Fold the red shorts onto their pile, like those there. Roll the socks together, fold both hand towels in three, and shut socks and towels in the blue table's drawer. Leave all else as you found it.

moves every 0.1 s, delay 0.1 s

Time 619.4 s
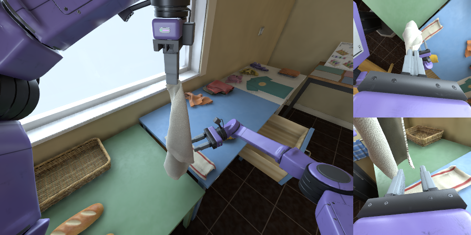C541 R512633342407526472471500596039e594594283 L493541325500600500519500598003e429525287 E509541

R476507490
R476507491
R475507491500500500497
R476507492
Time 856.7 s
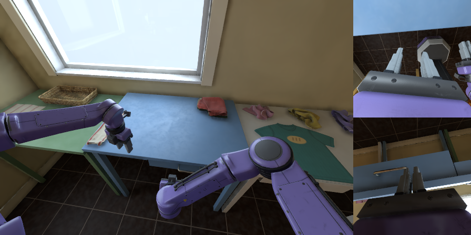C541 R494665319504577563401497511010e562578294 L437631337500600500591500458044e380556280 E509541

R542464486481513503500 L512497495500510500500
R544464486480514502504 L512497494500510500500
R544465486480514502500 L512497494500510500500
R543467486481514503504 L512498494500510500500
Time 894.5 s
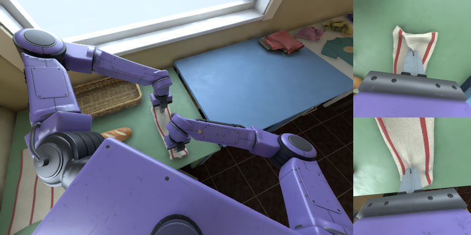C562 R495653288492600497593509536002e581599270 L476653338492600497593509536002e409557324 E526562

R511490503 L510490504
R510491504 L510491504
R509493503 L509493503
R507495503 L507495503
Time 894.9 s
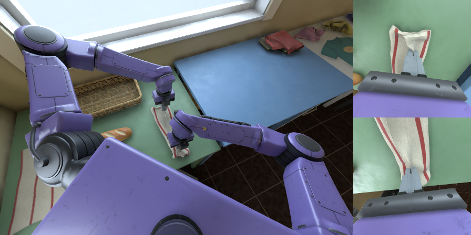C562 R498650289492600497593509536002e583598269 L479650339492600497593509536002e411556325 E526562

L505497502
hold
hold
hold
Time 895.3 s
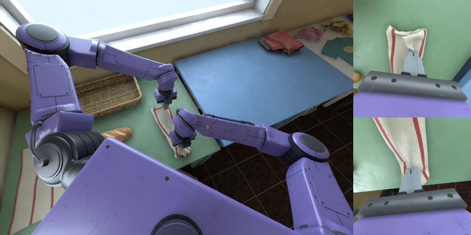C562 R499649290492600496593509536002e585597269 L481649340492600497593509536002e413556325 E526562

hold
R497503499501500499500 L501500500
R494507497501500498500 L502499500
R489512495 L503498501
R486516494501500497500 L504498502
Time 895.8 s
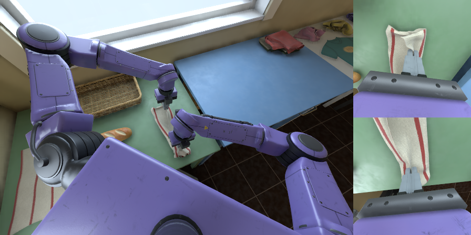C562 R498651289493600497593507536002e583597270 L481649340492600497593509536002e413555326 E526562

R484518494501500497500 L505498502
R484518494502500497500 L506499502
R486516494502500496500 L506499502
R489513495502500496500 L506498503
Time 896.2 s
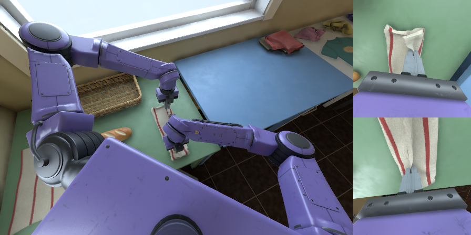C562 R493656287497600499593503536002e577599271 L483648340491600496593509536002e415555326 E526562

R492509496 L506498503
R495506498501500498511 L506498503
R497504498 L506498503
R498502499500500500515 L506498502
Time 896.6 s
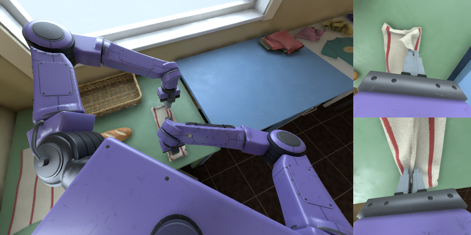C562 R491659287500600500593500536013e574600272 L485648341492600497593509536002e416555327 E526562

R498500499 L506499502
R497499499500500500504 L506499502
R497496498 L506500502
R497494499 L506500502
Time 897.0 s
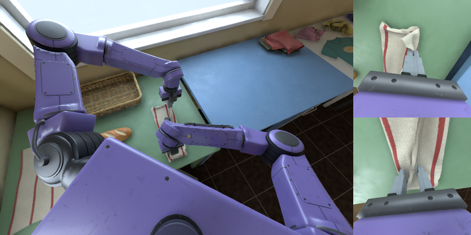C562 R490659286500600500593500536030e573600273 L487647342491600497593509536002e418555328 E526562

R499489499 L506500502
R499485500 L506501502500500501500
R500481500 L506501502
R500478500 L506502502
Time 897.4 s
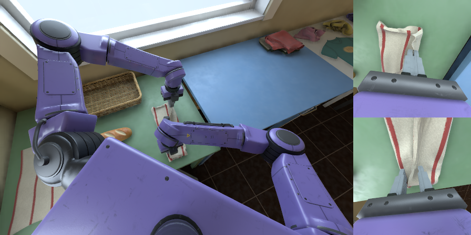C562 R489655286500600500593500536030e572598274 L489648343491600497593510536002e421555328 E526562

R500477500 L506501502499500502500
R500477500 L505501502
R500480499 L504501502499500502500
R500484500 L503502501
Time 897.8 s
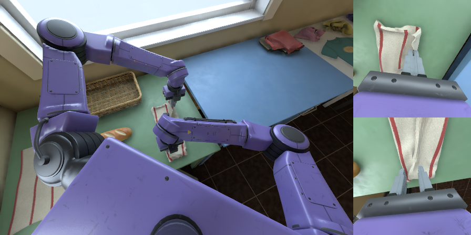C562 R490648286500600500593500536030e573595275 L490648343489599496593512536002e423555329 E526562

R500490500 L502501501
hold
hold
hold
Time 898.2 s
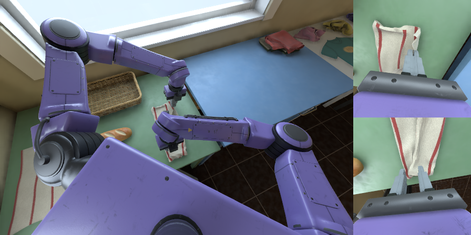C562 R490645286500600500593500536030e573592275 L491648344489599495592512536002e424555330 E526562

R500501502500501500500
R500503504500503500503
R501505507500506500500
R501507510500508500500
R501509513500510500500
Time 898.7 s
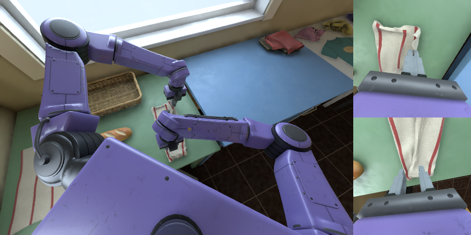C562 R490646288500600500595500531033e573593275 L491648344489599495593512536002e424555330 E526562

R501510514500511500500
R501510514500511500500
R501509513500511500503
R501508511500509500500
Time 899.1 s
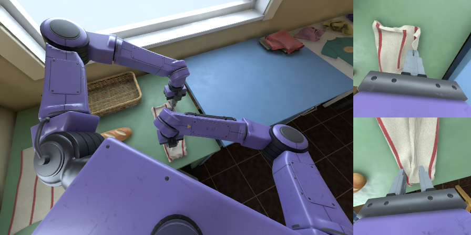C562 R490649292500600500598500520033e572595274 L491648344489599495593512536002e424555330 E526562

R500506509500507500500
hold
hold
hold
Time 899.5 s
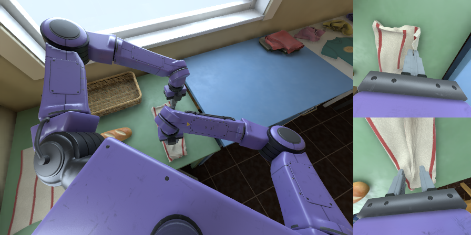C562 R490651295500600500599500514036e571596274 L491648344489599495592512536002e424555329 E526562

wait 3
L502501500
L504502501500500501500
L507503502499500502500
L509504503499500503500
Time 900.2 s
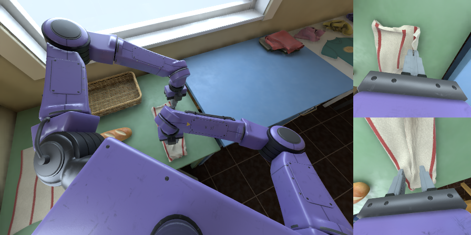C562 R490651295500600500599500514036e571596274 L491649344488599495592513536002e425555330 E526562

L511505505499500503500
L512506505499500504500
L513507505499500504500
L512509504498500504500
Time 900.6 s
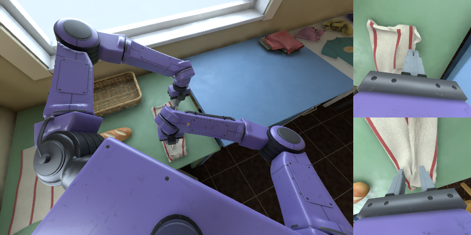C562 R490651295500600500599500514036e571596274 L495651345484598494592517536002e433556331 E526562

L512510504498500504500
L511511504498500505500
L510510504499500505500
L509509503499500504500
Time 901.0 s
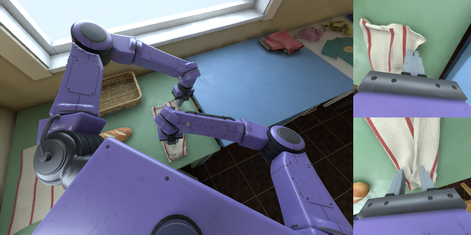C562 R490651295500600500599500514036e571596274 L499654347479597492591523535002e440558333 E526562

L508508502499500503500
R500500500 L506506502
L503504501
hold
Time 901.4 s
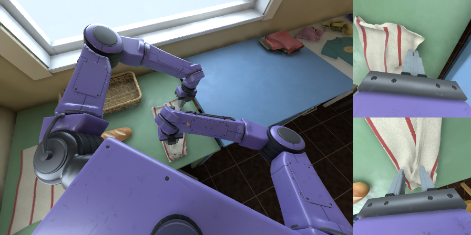C562 R490651295500600500599500514036e571596274 L501656347476597491590526535002e444560333 E526562

hold
L500500500
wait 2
R501500502500502500500
R502501503500503500497
R503502506500505500500
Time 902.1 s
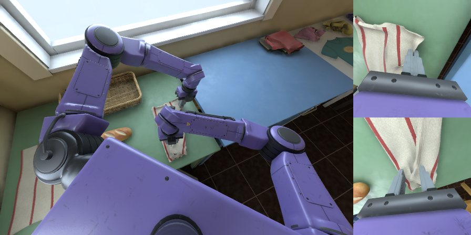C562 R490651295500600500599500512033e571597274 L501656348476597491590526535002e445560333 E526562

R504503507500506500500
R505503510500508500500
R506503511500509500500
R506503511500510500500
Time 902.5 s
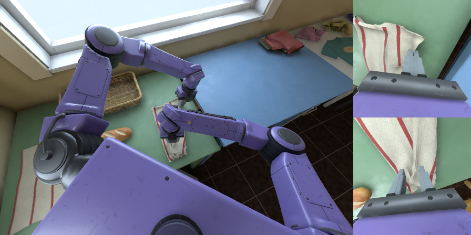C562 R491652298500600500600500505033e572597274 L501656348476597491590526535002e445560333 E526562

R505503510501509500497
R504503508501507500500
R503503506500505500500
R502502504500503500500
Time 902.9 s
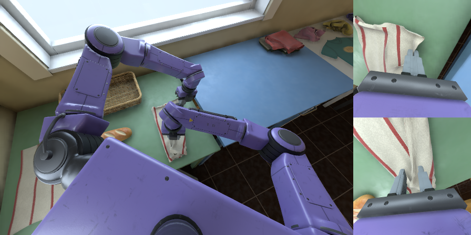C562 R493653301500600500600500496030e572598273 L501656348476597491590526535002e445560333 E526562

Re500505498
hold
hold
hold
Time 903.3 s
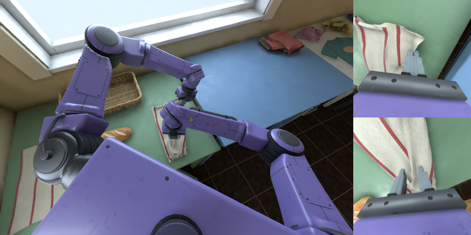C562 R493653301500600500600500495030e572599273 L501656348476597491590526535002e445560333 E526562

hold
R502504502500503501500
R503509504500506503500
R503512504
R502513502
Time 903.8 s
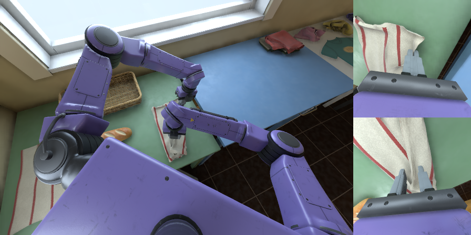C562 R494655302499600500600501491030e573600272 L501656348476597491590526535002e445560333 E526562

R500511501
R499510500
R499508500
R500506500
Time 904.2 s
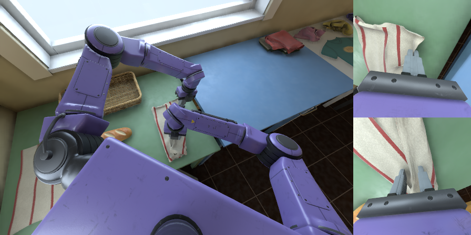C562 R494659302497600500599502490030e573603271 L501656348476597491590526535002e445560333 E526562

R500504500500500500497
R501502500500500500494
hold
R502501499500500500496
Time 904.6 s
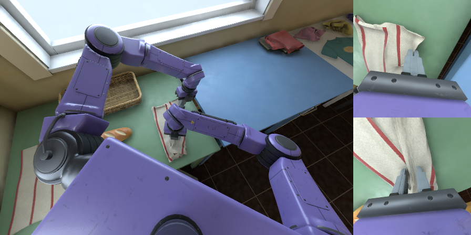C562 R494659302497600500599502490024e573604271 L501656348476597491590526535002e445560333 E526562

R503501499
R503501499500500501496
R504501500
R504501500500500501496
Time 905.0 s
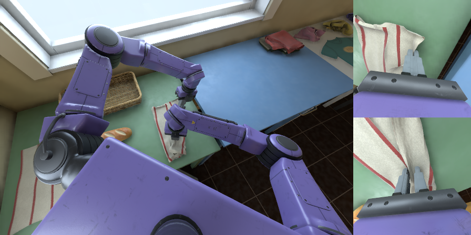C562 R495659302497600500599503490016e574604270 L501656348476597491590526535002e445560333 E526562

R504501500500500501500
R503501499500500502497
R503501499
R503501499501500502497
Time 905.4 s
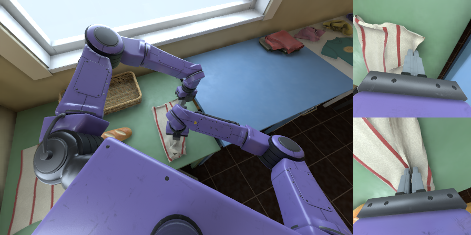C562 R496659302495600500599505490008e576604269 L501656348476597491590526535002e445560333 E526562

R504501500501501502500
R504501500501501503500
R504501500
R504501499
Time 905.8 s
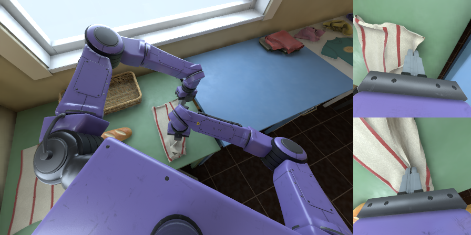C562 R497659302493600501599507489002e578605268 L501656348476597491590526535002e445560333 E526562

hold
hold
R501500500
R501498500499500499500
R501495500
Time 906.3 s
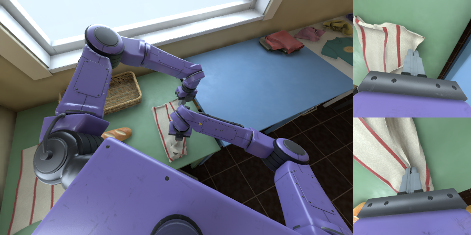C562 R497659302492600501599508489002e579605268 L501656348476597491590526535002e445560333 E526562

R502492500
R503491500
R504491499
R504492499
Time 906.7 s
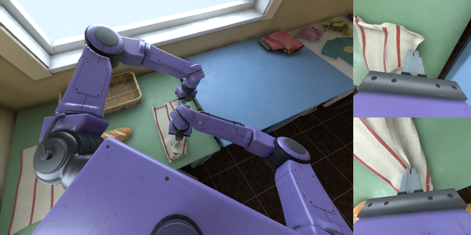C562 R498658302493600500599507489002e579604268 L501656348476597491590526535002e445560333 E526562

R503493499
hold
R501498500
hold
